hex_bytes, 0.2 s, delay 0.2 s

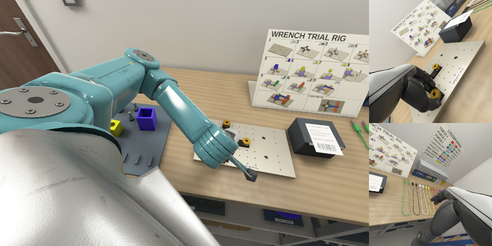R 549 174 22, 0 100 1, 77 -1 64, 96, tips 15 -12 123, 21 106 124, 4 106 125. L 133 472 273, 5 100 4, -48 6 -88, 31, tips 15 -23 124, 23 -70 126, 6 -69 124. Base. Head 50 50. Camera 518, 0 76 65, 100 0 0

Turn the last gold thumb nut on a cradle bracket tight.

8008008008008008000008008008008008008008008008008048008047FF8007E0AB38008008008008008008067F780C800800800800800
